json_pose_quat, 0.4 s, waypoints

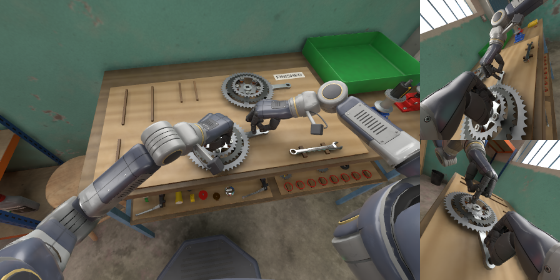R 457 -206 31, 4 34 -94, 37 87 33, 0, tips 21 44 81, 19 39 120, 6 44 74, -10 40 66, -23 39 60. L 404 -107 66, 14 -31 -94, -62 72 -33, 0, tips 21 -45 80, 17 -47 124, 6 -44 74, -10 -40 67, -22 -39 60. Base. Camera 100 -11 537, 55 -8 -83, -15 -99 0
{"right": {"position": [0.457, -0.206, 0.031], "rotation": [0.011, -0.191, -0.966, -0.176], "gripper": 0.000, "thumb": [0.021, 0.044, 0.081], "index": [0.019, 0.039, 0.120], "middle": [0.006, 0.044, 0.074], "ring": [-0.010, 0.040, 0.066], "little": [-0.023, 0.039, 0.060]}, "left": {"position": [0.404, -0.107, 0.066], "rotation": [0.013, -0.335, 0.926, -0.173], "gripper": 0.000, "thumb": [0.021, -0.045, 0.080], "index": [0.017, -0.047, 0.124], "middle": [0.006, -0.044, 0.074], "ring": [-0.010, -0.040, 0.067], "little": [-0.022, -0.039, 0.060]}, "base": [0.000, 0.000, 0.000]}

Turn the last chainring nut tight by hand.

{"right": {"position": [0.458, -0.205, 0.020], "rotation": [0.013, -0.193, -0.966, -0.174], "index": [0.018, 0.044, 0.122], "middle": [0.006, 0.044, 0.075], "little": [-0.022, 0.039, 0.060]}, "left": {"position": [0.405, -0.106, 0.061], "rotation": [0.016, -0.336, 0.926, -0.171], "thumb": [0.021, -0.045, 0.081], "index": [0.017, -0.047, 0.125], "ring": [-0.010, -0.040, 0.066], "little": [-0.022, -0.038, 0.060]}, "base": [0.000, 0.000, -0.001]}
